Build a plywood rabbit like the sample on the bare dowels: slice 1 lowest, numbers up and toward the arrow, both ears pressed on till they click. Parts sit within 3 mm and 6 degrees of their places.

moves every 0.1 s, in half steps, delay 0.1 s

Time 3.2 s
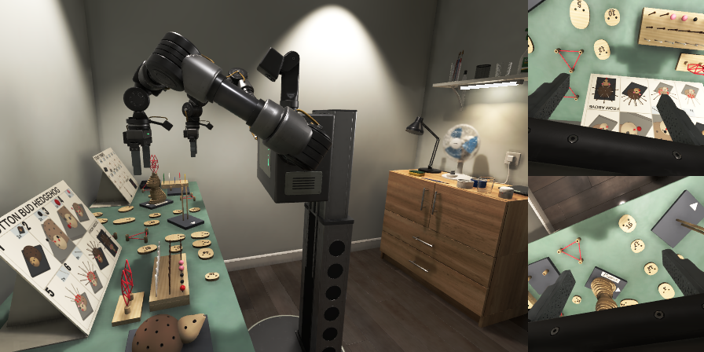C512 R414549588500600500518500402110e466456616 L404544464500600500518500402110e448470420

hold
R500496500 L500496500
R500488500e500488500 L500488500e500488500
R500476500e500474500 L500476500e500476500
R501464498e500464500 L501464498e498464499
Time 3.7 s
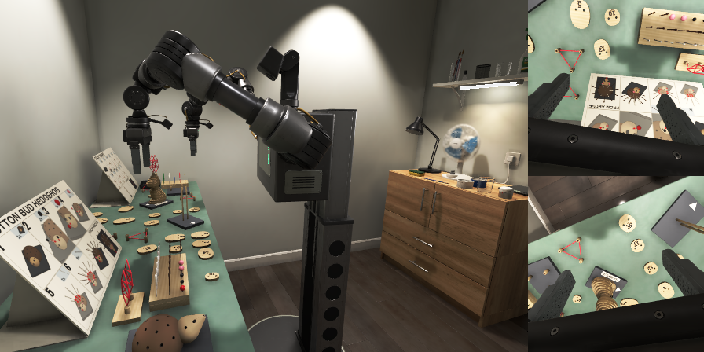C512 R414547588500600500518500402110e466456616 L404542464500600500518500402110e448469421

R501454498e501458498 L501454498e502458501
R501446498e504454498 L500446500e503452503
R501452498e503456500 L502454501e502456501
R500454500e501456498 L500454500e502456501
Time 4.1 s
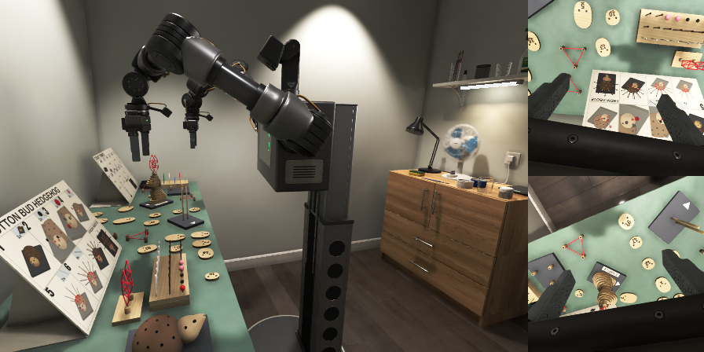C512 R414537588500600500518500402110e467447616 L404532464500600500518500402110e449460421

R500460500e500458500 L500460500e500458500
R500460500e500460500 L500460500e500458500
R500462500e499460502 L501462498e498460499
R500458500e499458502 L500458500e498458499
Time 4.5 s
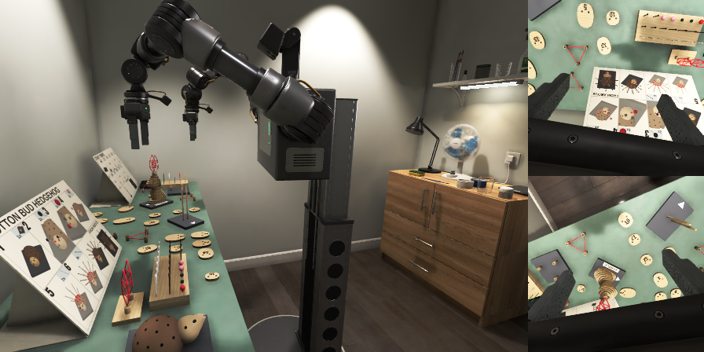C512 R414529588500600500518500402110e467438616 L404524464500600500518500402110e449451421

R500454500e500454500 L500454500e500456500
R500454500e501456498 L500454500e500456500
R501456498e500458500 L501456498e500458500
R501458498e500458500 L501458498e500458500
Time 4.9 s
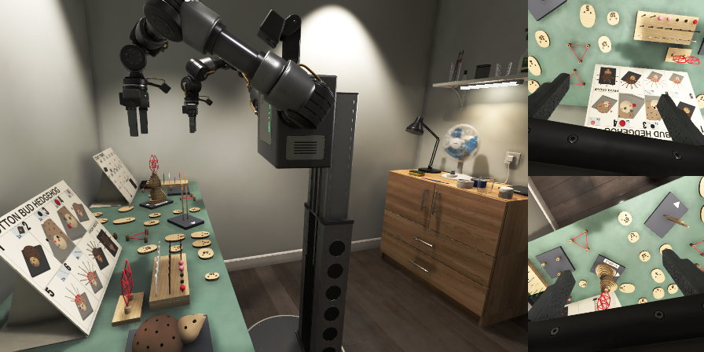C512 R414519588500600500518500402110e467429616 L404514464500600500518500402110e449442421

R500460500e500458500 L500460500e500458500
R500460500e499460502 L500460500e500460500
R500458500e500460500 L500458500e500458500
R500460500e500458500 L500460500e500460500
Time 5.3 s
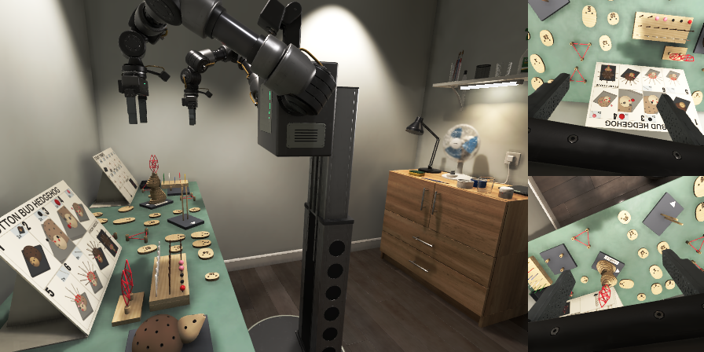C512 R414511588500600500518500402110e467420616 L404505464500600500518500402110e449433421

R500466500e497462500 L500466500e497464497
R501476498e495470503 L500476500e495472496
Le498486496
R500498500
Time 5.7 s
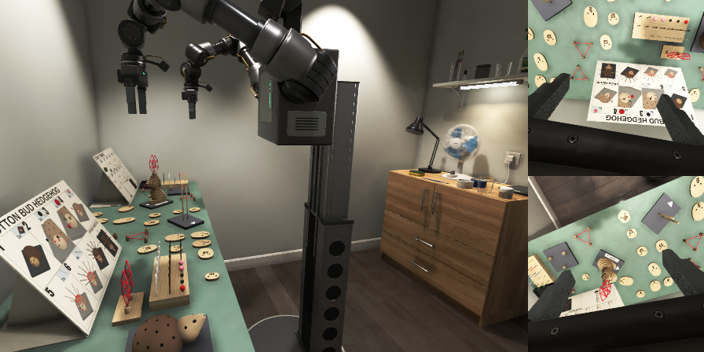C512 R414504588500600500518500402110e466412616 L404499464500600500518500402110e448426421

hold
hold
L503498500
hold
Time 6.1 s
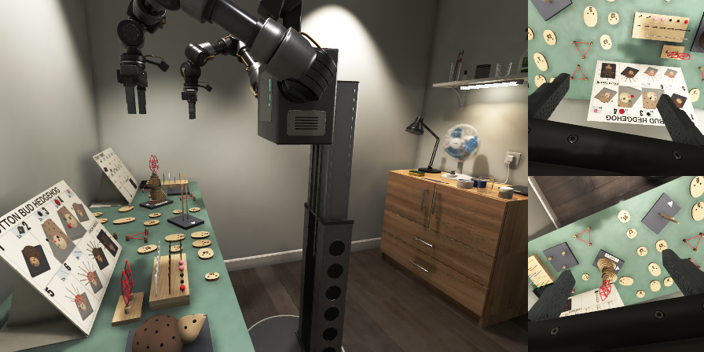C512 R414505588500600500518500402110e466412616 L404500464500600500518500402110e448425421

B500500495
B500500486
B500500475
R502500504 B500500465
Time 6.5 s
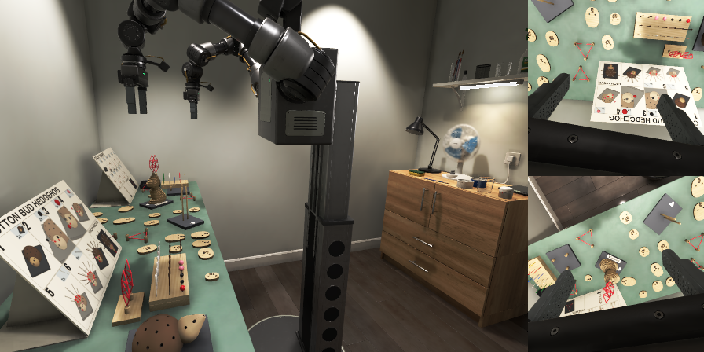C512 R416504590500600500515500401110e468412618 L403500467500600500515500401110e447425422

R503500505 L500498506 B500500455
B500500445
R503500503 B500500438
L502498501 B500500433
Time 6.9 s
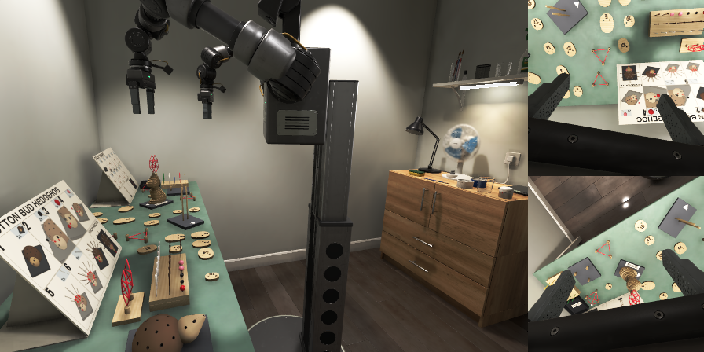C512 R432505607500600500501500400110e485412625 L401499487500600500501500400110e438425434

L502498501 B500500427
R502498501 B500500423
B500500420
B499500419
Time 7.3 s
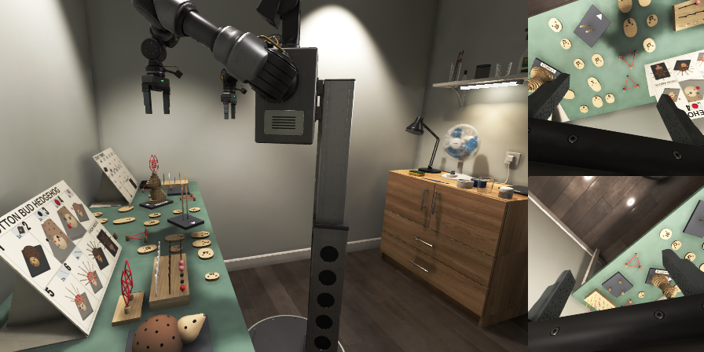C512 R459504627500600500479500402110e514412633 L402499517500600500479500402110e427425457

B499500422
B500500423
R501498496 B500500427
B500500432
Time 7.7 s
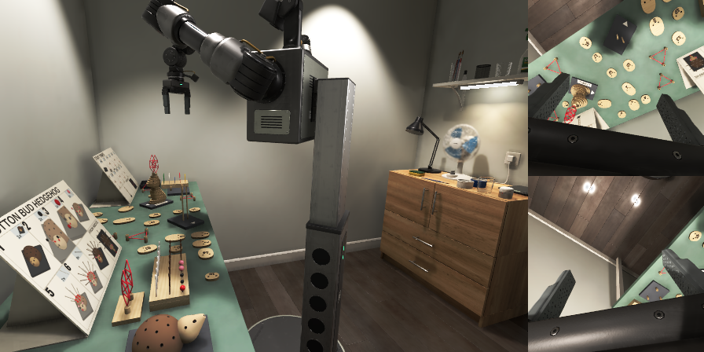C512 R493504642500600500456500410110e548412634 L411499548500600500456500410110e421425484

B500500438
B500500445
L500500497 B500500455
R498498499 B500500464
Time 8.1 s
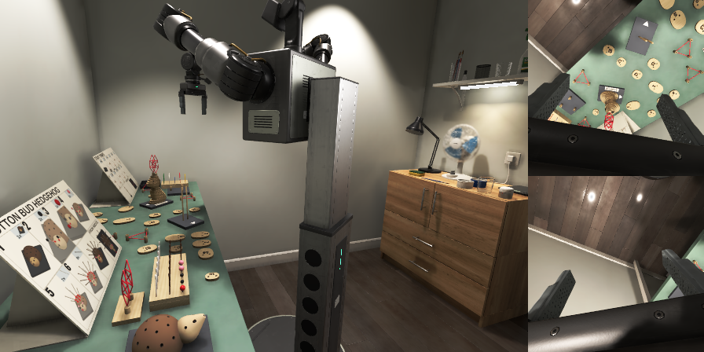C512 R519505647500600500441500419110e574412629 L422499569500600500441500419110e421425505

R494498498 B500500473
B500500484
R494500498 L495500496
hold
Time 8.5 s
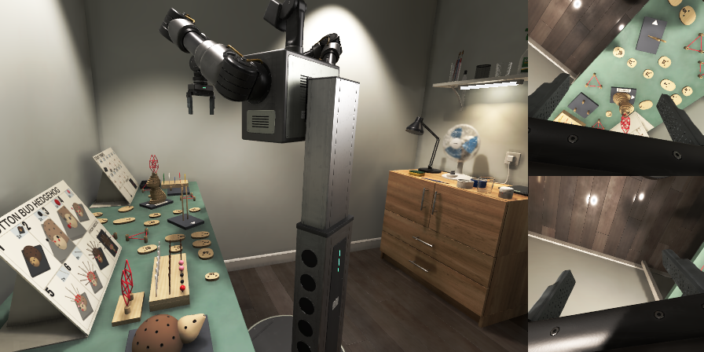C512 R529504648500600500435500424110e584412626 L428499576500600500435500424110e422425515

hold
hold
hold
L484524491500504500500e489502491
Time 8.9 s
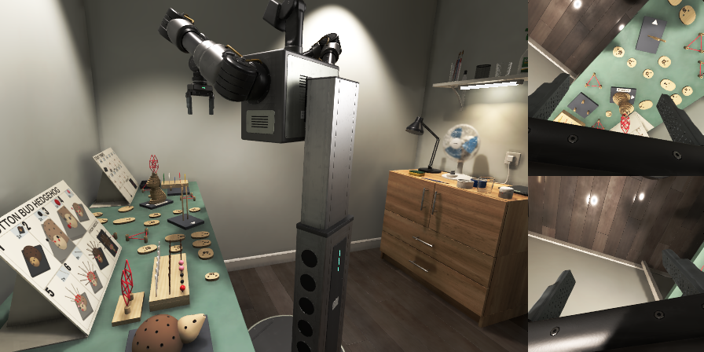C512 R529504647500600500436500424110e584412626 L427499576500600500436500424110e422425515

L461552481497514497500e479506482
L442576470492536494500e470522486
L433590462489560491496e471536497
L431592461488572490500e478542508
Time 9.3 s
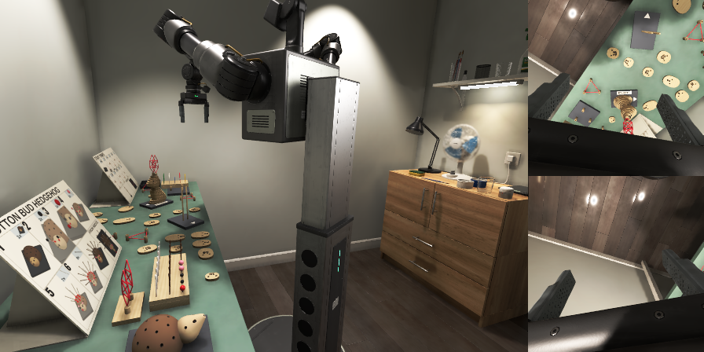C512 R529504647500600500436500424110e584412626 L419511571502600496422499437110e418427513

L436586464485572493500e492540519
L440580468485572496500
L443576468484574497500e503546531
L445570469484574500500e501552533
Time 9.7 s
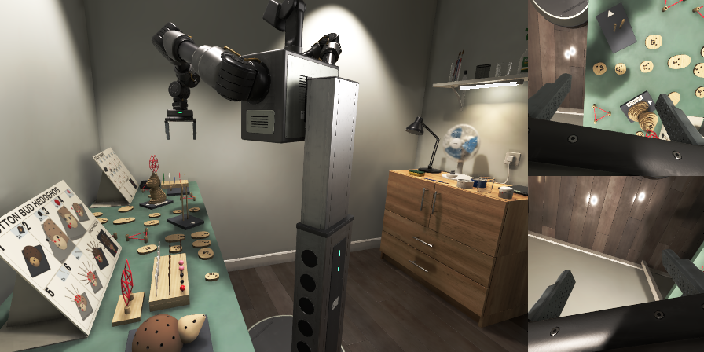C512 R529504648500600500436500424110e584412626 L405530564503599484401500486106e415436516

L442570470485574503500e500552528
L441570471485576506500e498550521
L441570471484576507500e494550513
L442566475485574511500e485556506
